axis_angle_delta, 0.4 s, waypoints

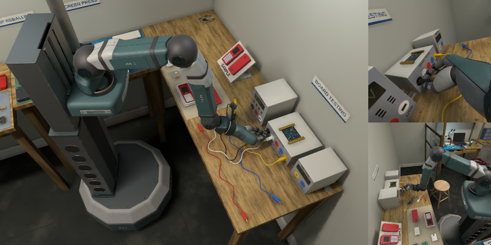R 699 -97 847, 78 43 -46, 46 -89 -7, 0, tips 12 37 124, 23 54 124, 7 46 63. Base. Camera 395 -763 1908, -1 56 -83, 100 -1 -2

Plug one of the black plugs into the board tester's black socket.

position: -0.2 0.1 0.1; rotation: -0.41 -0.27 0.87 0.2; thumb: 0.4 0.8 -0.3; index: -0.5 -0.7 -0.3; middle: 0.0 -0.1 0.5
base: 0.0 0.0 0.0
